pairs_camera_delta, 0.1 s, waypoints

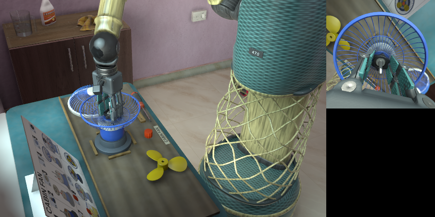R -172 7 1184, -1 81 59, -83 -34 45, 42. Camera 864, 2 -81 -59

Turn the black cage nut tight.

position x=+0 y=+3 z=+2 rotation rx=+0.3 ry=+24.3 rz=+18.6 grip=-10
